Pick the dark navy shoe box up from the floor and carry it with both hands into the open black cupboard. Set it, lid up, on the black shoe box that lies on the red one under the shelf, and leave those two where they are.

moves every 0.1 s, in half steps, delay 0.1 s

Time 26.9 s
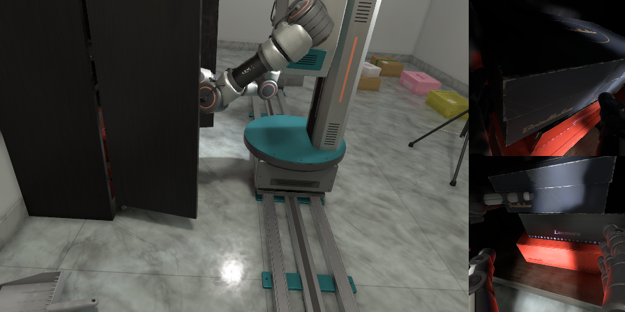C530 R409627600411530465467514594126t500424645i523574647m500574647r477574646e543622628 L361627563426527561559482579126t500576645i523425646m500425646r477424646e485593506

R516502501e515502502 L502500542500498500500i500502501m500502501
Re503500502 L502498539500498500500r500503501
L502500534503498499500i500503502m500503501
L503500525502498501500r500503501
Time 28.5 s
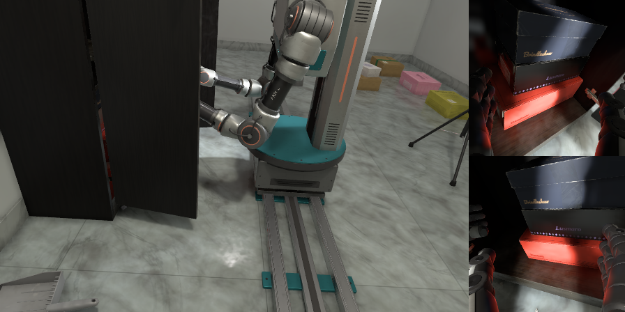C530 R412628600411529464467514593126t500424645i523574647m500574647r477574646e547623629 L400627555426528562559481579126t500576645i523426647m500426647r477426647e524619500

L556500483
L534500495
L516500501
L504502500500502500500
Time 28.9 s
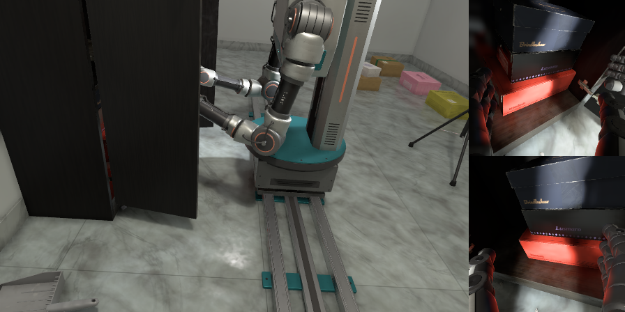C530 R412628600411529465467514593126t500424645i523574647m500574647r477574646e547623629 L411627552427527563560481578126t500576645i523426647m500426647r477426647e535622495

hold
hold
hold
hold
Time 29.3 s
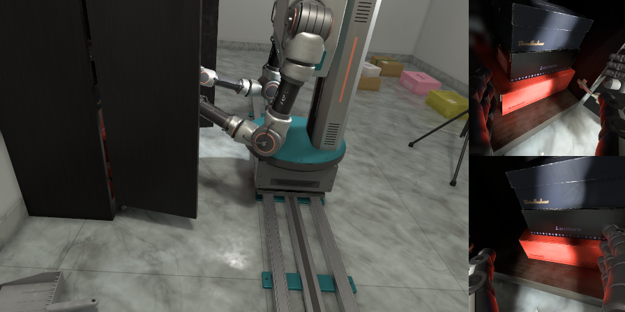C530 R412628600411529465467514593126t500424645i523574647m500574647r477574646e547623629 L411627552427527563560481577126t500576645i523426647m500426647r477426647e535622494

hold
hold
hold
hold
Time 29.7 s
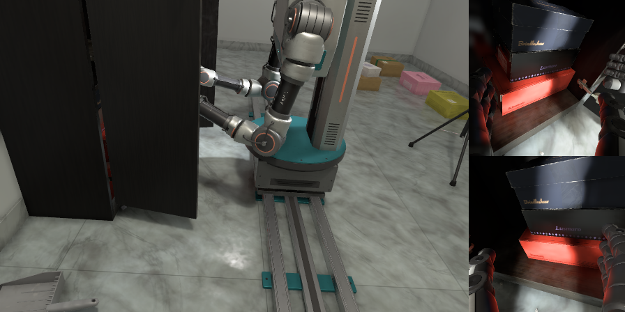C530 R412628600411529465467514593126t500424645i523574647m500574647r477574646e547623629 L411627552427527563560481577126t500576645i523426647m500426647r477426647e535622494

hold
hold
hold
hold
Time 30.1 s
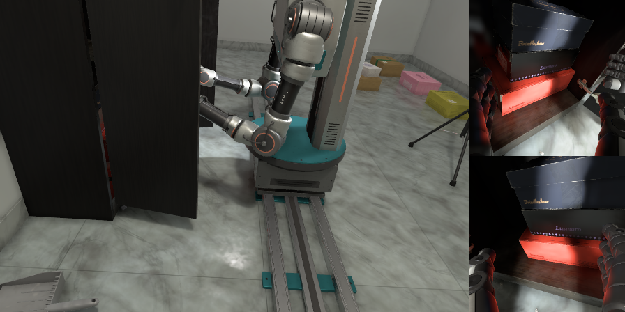C530 R412628600411529465467514593126t500424645i523574647m500574647r477574646e547623629 L411627552427527563560481577126t500576645i523426647m500426647r477426647e535622494

done
